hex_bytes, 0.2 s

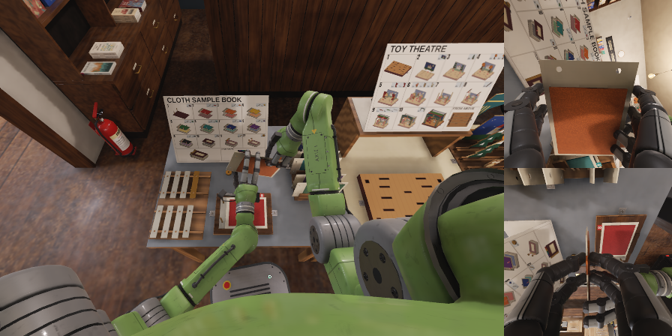R 71 618 390, -34 94 0, 1 0 -100, 0, tips 18 -7 146, 18 8 146, -18 8 146, -18 -8 146. L -22 649 386, 0 0 100, 32 -95 0, 126, tips 18 73 146, 18 -72 146, -18 -72 146, -18 72 146. Base. Head -10 60. Camera 1646, 0 87 50, 100 0 0

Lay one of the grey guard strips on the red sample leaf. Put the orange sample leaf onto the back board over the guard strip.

800800800800800800FFF8008008008008008008008008008008008008058008018008008002298006B38368009E98288009E9828800615828800800800800800
